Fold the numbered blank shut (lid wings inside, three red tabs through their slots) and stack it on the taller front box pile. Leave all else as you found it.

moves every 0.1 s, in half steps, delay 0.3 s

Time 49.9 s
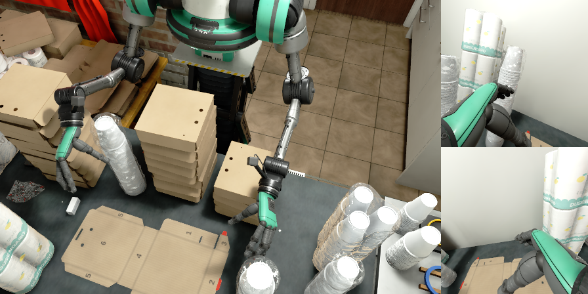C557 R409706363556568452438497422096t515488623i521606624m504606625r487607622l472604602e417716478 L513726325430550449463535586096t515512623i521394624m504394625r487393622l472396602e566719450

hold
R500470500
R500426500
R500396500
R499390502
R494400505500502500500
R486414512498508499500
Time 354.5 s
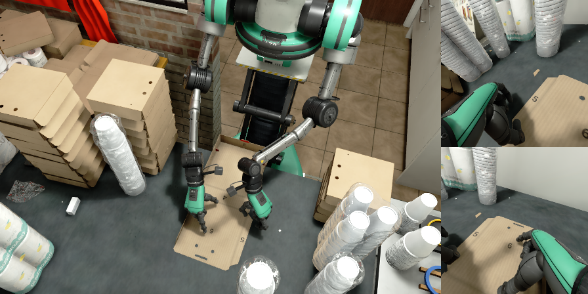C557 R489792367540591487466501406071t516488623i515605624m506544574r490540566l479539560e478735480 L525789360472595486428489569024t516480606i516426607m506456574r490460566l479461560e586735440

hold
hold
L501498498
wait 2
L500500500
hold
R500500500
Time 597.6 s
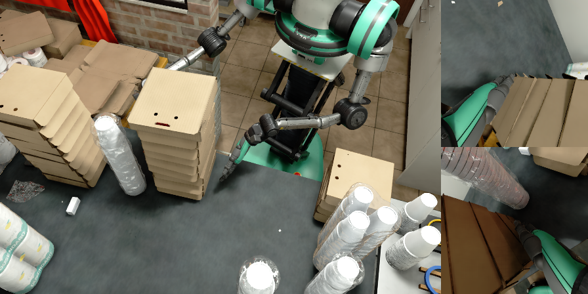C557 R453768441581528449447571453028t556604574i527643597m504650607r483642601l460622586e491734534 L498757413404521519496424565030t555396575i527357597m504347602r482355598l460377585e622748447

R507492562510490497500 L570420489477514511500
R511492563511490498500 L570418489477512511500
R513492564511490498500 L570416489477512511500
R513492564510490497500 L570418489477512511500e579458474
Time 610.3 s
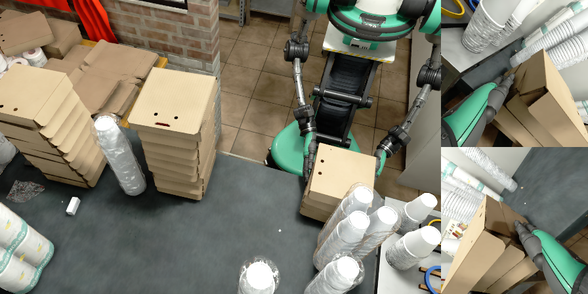C557 R597773409575515435436540435030t556604574i526644597m505654601r483645597l460623585e580756539 L617774402401516494488460591029t556396574i527357597m504347602r482355598l460378586e710753495

Lr501505505 B500498500
Ri499497503m502491510r498497503 Li501502502 B500497500
Rr498498503 Ll500501501 B500495500
Ri499497504 B500494500
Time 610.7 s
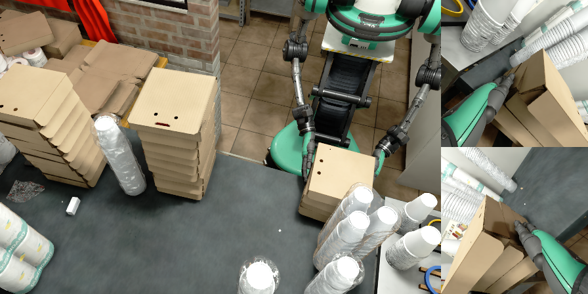C557 R597773409575515435435539435030t556604574i527643597m505653602r483644597l460623585e579756540 L616774402401516494488460591030t556396574i527356597m504347602r482355597l460377585e709753495

Ri499497504m502491509r498497504 Li500503503 B500492500
Rm502490510r499496505 B500492500
Ri499497503 Lr501505506 B500491500
Li500504504 B500490500
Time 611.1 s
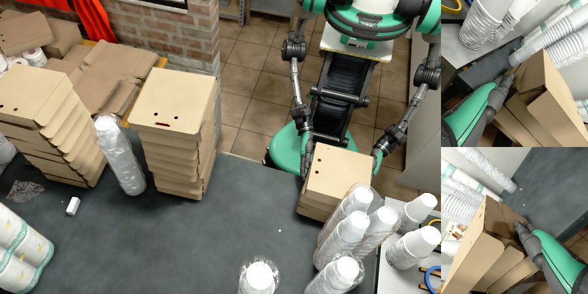C557 R594773410575515435436539435030t556604574i527643597m505654601r482645597l460623585e577756540 L614774403401516494488460591030t556396574i527356596m504346601r482355597l460377585e706753496

Ri499498502 Lm501505505 B500489500
Rm501491509r499497503 B500489500
Lr501505505 B500490500
Lm501505506r501504505 B500490500
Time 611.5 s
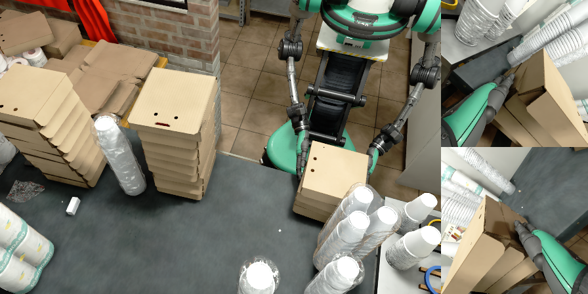C557 R590773411575515435435539435030t556604574i526643597m505653602r482645598l460623585e573756542 L610774404401516494488460591030t556396574i527357597m504347602r482355597l460377585e703753497

B500490501
Li500504504 B500491501
Rm501490509 Lr501508508l500501501 B500492500
Ri500498502r499497503 Li500504504r501505505 B500493500
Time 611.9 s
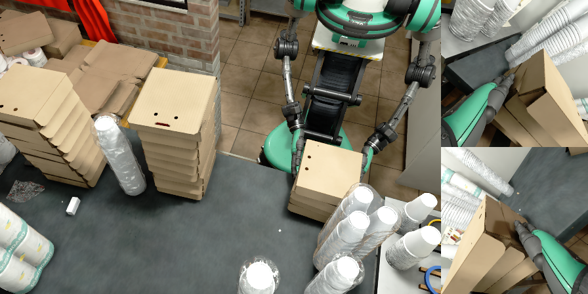C557 R586773413575515435436539435030t556604574i526643597m505653602r482645598l460623585e569756543 L606774406401516493488460591030t556396574i527357597m504346602r482354597l460377585e698753499

Li501503504r501508507 B500494500
Rm501490510 Lr501505504l500500501 B500496500
Ri500498503m501489511 Li501502503
hold
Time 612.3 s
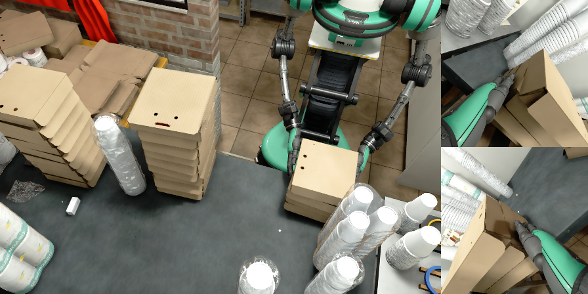C557 R583773414575515435436539434030t556604574i527643597m504653602r482644598l460623585e566756544 L603774407402516493487460591029t556396574i527358597m504347602r483355598l460378585e696753500

Rm501490510 Lr501506506l500500499 B500499500
Rr499498502 Li500502502m501505505l500501501 B500497500
Ri500498502 Ll501500500 B500496500
Ll500500499 B500495500
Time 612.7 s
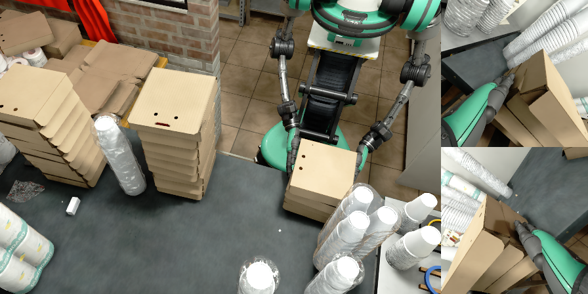C557 R583773414575515435436540435030t556604574i527644597m504653602r482644598l460623585e565756544 L603774407401516493487460591029t556396574i527357597m505347602r483356597l460377585e695753500

Ri499498502 B500494500
Ri499497503m501490511 Lr500506506 B500492500
Lm500504505 B500491500
Ll500499498 B500490501
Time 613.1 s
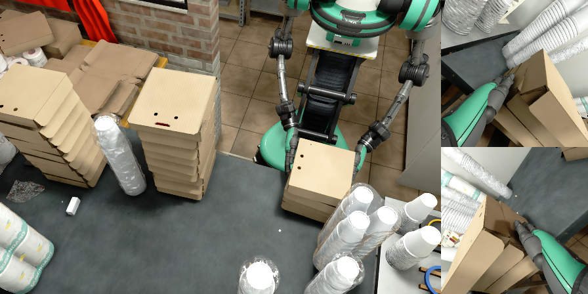C557 R581773415575515435436539435030t556604574i527644596m504653602r482645597l460623585e563756545 L600774408401516493487460591029t556396574i527357597m505347602r483356597l460378586e693753501

Rm501490510 B500490501
Rm501489511 Li500502502m501504504r501505506 B500490500
Ri500498503 Lm501503503l500499497 B500490500
Rm502490510 Lr501505507l500499497 B500489500
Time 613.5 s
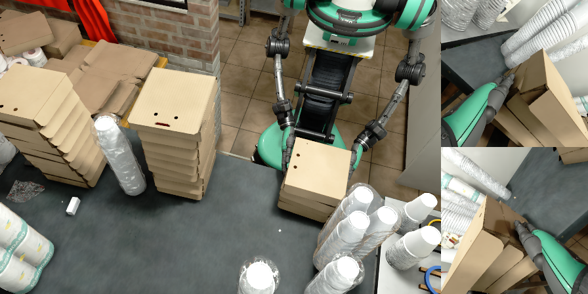C557 R577773416575515436436539434030t556604574i526643597m504654602r482645597l460623585e559756546 L597774409402516493487460591029t556396574i527357597m504347602r482356598l460378586e689753502

Rr500497503 Lm501504504r501504505l500498496 B500489500
Ll500498496 B500490500
Ri500499502 Lr500505506l500497495 B500491500
Rm501489510r499497504 Lr500504504l499496493 B500492500
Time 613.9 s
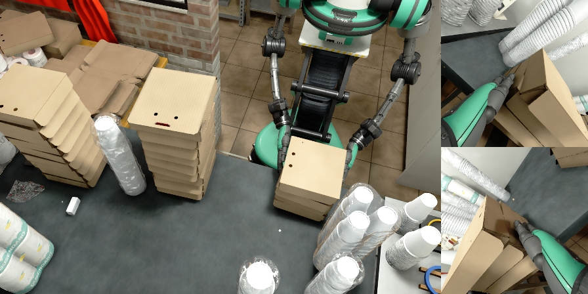C557 R573773417575515436436539434030t556604574i527644597m505654602r482645597l460623585e555756548 L593774410401516493487460591030t556396574i527356596m504346602r482355598l460377586e685753504

Rr499496505 Ll499498498 B500493500
Ri499498502r499497504 Li500502503 B500495501
Ri499497503m501489511 Lr501503503 B500496500
Ri499499501 Lm501503504l500501501
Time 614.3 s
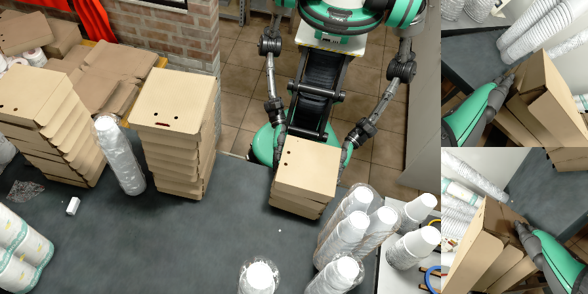C557 R570773418575515436436539434030t556604574i527643597m505653602r483645598l460623585e552756549 L589774412402516493487460591030t556396574i527356596m504347602r482355598l460375583e682753505

Rm500489511 Lr501503503
Rm500490510r499498502 Lr501503503l500502502 B500499501
Ri499500499 Lt499500500i500503503m501503503r501503502 B500497501
Ri499500499 Lr501503502 B500496500
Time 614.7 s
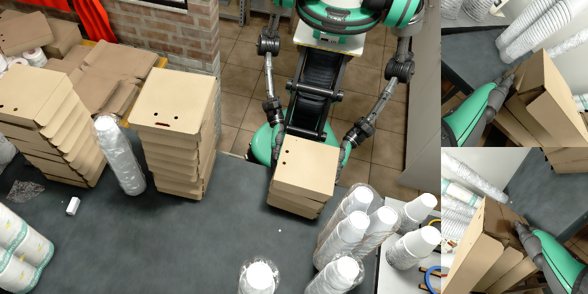C557 R568773419575515435436539434029t556604574i527642599m505653603r482644598l460623585e551756549 L588774412402516493487460591030t556396574i527356596m504347602r482355598l460376584e681753505

Ri499500499m501490510 Lr501503501 B500495500
Ri499500498r500498502 Lr501502500 B500494500
Ri500500497 Lt499500500r500501500 B500492500
Ri500501496 Lt501500500i500504504r501503501l501500501 B500491500
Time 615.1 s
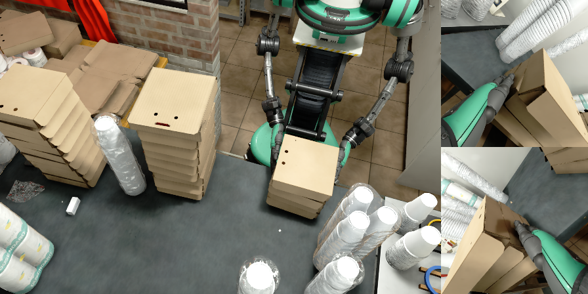C557 R567773419575515436436540434029t556604574i526642599m504653602r482644598l460623585e550756550 L587774412402516493487460591030t555396574i527356596m504346602r482355597l460377585e679753506

Ri500501496m501491510r500499501 Lt501500500r501504503 B500490500
Ri500500497 Lm501505506r501506505 B500490500
Rt499501500m501490510 Li501503504m501506506r500503503l500501501 B500490500
Ri500499501m501491509 Li501503504m501506507r500503503l500501501 B500490500
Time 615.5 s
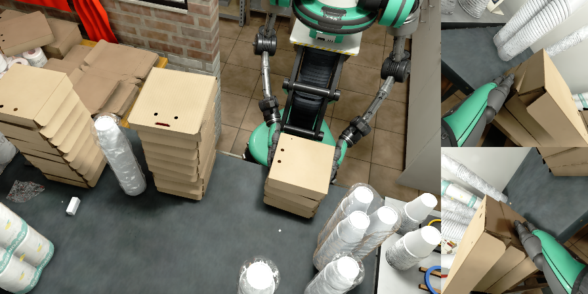C557 R564773420575515436436540434030t556604574i526645593m504653602r482645598l460623585e546756551 L583774414401516493487460591030t556396574i526357597m504345600r483354594l460375583e676753507

Ri500499502 Li501503503r500503504l500502502 B500490500
Rt499500500i500499503m501490510r500498503 Lm501506507 B500490501
Rt501500500 Li501502502r500503504l500501500 B500490501
Rt500499500i500498503m501489511r499497504 Lm501506506r500503504 B500491500
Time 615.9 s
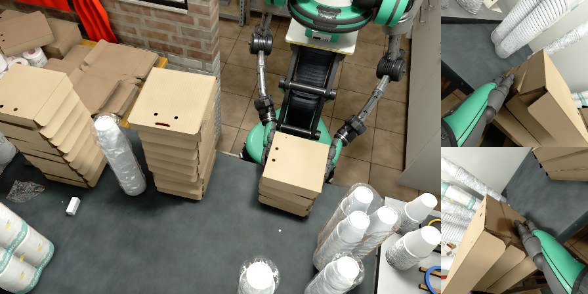C557 R560773422575515436436540434030t556604574i527645592m505654601r482646596l460623585e542756552 L579774415401516493488460591029t556396574i527358598m504346601r483355595l460377585e672753508

Ri500498503 Lr500503504 B500492500
Ri500498504m500488511r499496504 Li501501501r500503505l500500499 B500494500
Ri500498504r499495505 Ll500500498 B500496500
Rt499501500r499496504 Lr500504505l500500498 B500497500
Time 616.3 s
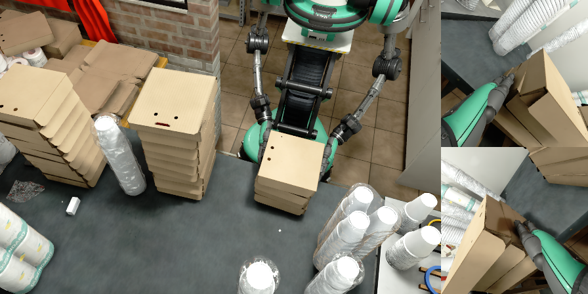C557 R556773423575515436436539434031t555604574i527645593m505654601r483646597l460623585e538756553 L576774416402516493487460591029t556396574i527358598m504347602r483356597l460378586e668753509

Ri500497504m500488511r499497502 Li500501501r500503504l499499497
Rm500489511 Ll499498496
Rt501500500i499497504 Li500501501l499498495 B500499500
Rr500496504 Lr499503503l499497494 B500497500
